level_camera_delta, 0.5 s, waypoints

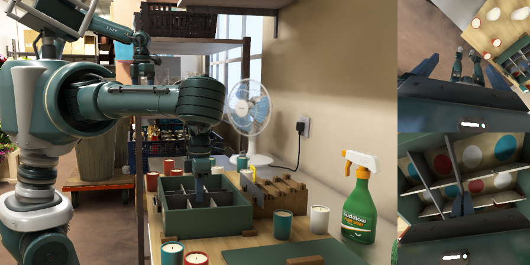R 3 340 924, 0 100 1, 19 1 -98, 3. L -214 75 1297, 0 100 0, 62 0 -79, 110. Base. Camera 407, 0 16 99, 100 -1 0

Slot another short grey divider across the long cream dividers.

R500515500500500501497 L501500500
